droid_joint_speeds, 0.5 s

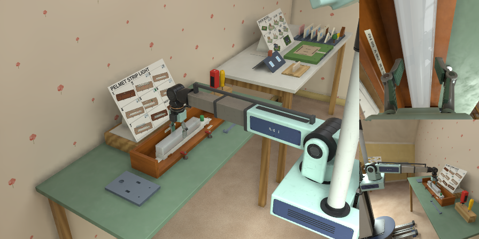R joints 9 86 140 141 0 -86 81, 781 -111 76, 0 0 -100, -100 0 0, 60. Torso joints 661. Base. Camera -223 1178 1107, 53 -68 -50, -81 -59 -5

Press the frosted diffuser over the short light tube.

[0.01, 0.10, -0.012, -0.012, 0.00, -0.10, -0.13, 0.00, 0.000, 0.000, 0.000, 0.000]
